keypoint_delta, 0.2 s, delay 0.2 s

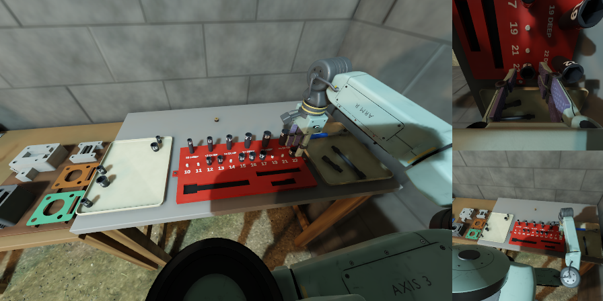R 243 400 396, 0 100 0, -13 0 99, 41. Base. Camera 460, 0 73 69, 100 0 0

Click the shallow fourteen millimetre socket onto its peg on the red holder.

R424467492500501501500501501 B500500500
